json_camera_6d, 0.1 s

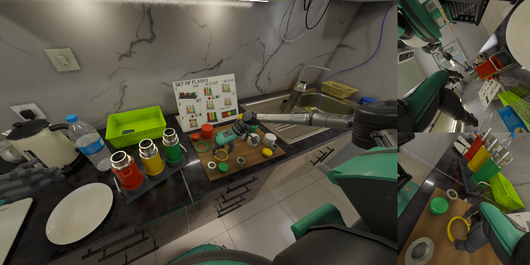R 115 102 664, -1 74 67, -99 7 -9, 39, tips 14 10 124, 15 83 126, 6 45 63, -10 43 56, -22 42 51. L -420 100 361, 37 -45 81, -92 -26 28, 96, tips 15 12 123, 22 -105 124, 4 -106 125, -13 -107 121, -28 -105 102. Base. Head -23 40. Camera 551, 1 -74 -67
{"right": {"position": [0.115, 0.102, 0.664], "rotation": [0.114, 0.670, -0.733, -0.993, 0.068, -0.093], "gripper": 0.039, "thumb": [0.014, 0.010, 0.124], "index": [0.015, 0.083, 0.126], "middle": [0.006, 0.045, 0.063], "ring": [-0.010, 0.043, 0.056], "little": [-0.022, 0.042, 0.051]}, "left": {"position": [-0.420, 0.100, 0.361], "rotation": [-0.086, 0.854, 0.513, -0.924, -0.261, 0.279], "gripper": 0.096, "thumb": [0.015, 0.012, 0.123], "index": [0.022, -0.105, 0.124], "middle": [0.004, -0.106, 0.125], "ring": [-0.013, -0.107, 0.121], "little": [-0.028, -0.105, 0.102]}, "base": [0.000, 0.000, 0.000], "head": [-0.396, 0.699]}

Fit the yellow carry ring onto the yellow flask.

{"right": {"position": [0.115, 0.093, 0.657], "rotation": [0.115, 0.671, -0.733, -0.993, 0.068, -0.094], "gripper": 0.042, "thumb": [0.015, 0.007, 0.125], "index": [0.015, 0.088, 0.126], "middle": [0.006, 0.044, 0.068], "ring": [-0.010, 0.041, 0.058], "little": [-0.022, 0.040, 0.053]}, "left": {"position": [-0.420, 0.100, 0.360], "rotation": [-0.086, 0.854, 0.513, -0.924, -0.261, 0.279], "gripper": 0.096, "thumb": [0.015, 0.013, 0.123], "index": [0.021, -0.106, 0.124], "middle": [0.004, -0.106, 0.125], "ring": [-0.013, -0.107, 0.122], "little": [-0.029, -0.105, 0.102]}, "base": [0.000, 0.000, 0.000], "head": [-0.397, 0.699]}
